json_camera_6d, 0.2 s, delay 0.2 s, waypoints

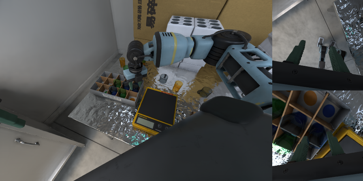R -5 -26 530, -1 62 79, 89 -35 29, 43. L -355 103 242, -1 63 78, 89 -35 29, 57. Base. Head -26 52. Camera 476, 0 -62 -79
{"right": {"position": [-0.005, -0.026, 0.530], "rotation": [-0.453, -0.705, 0.546, 0.891, -0.349, 0.290], "gripper": 0.043}, "left": {"position": [-0.355, 0.103, 0.242], "rotation": [-0.455, -0.695, 0.557, 0.890, -0.350, 0.291], "gripper": 0.057}, "base": [0.000, 0.000, 0.000], "head": [-0.449, 0.904]}

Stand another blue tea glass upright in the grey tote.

{"right": {"position": [-0.005, -0.025, 0.532], "rotation": [-0.453, -0.711, 0.537, 0.891, -0.347, 0.293], "gripper": 0.056}, "left": {"position": [-0.355, 0.103, 0.243], "rotation": [-0.457, -0.698, 0.551, 0.890, -0.355, 0.287], "gripper": 0.057}, "base": [0.000, 0.000, 0.000], "head": [-0.448, 0.904]}
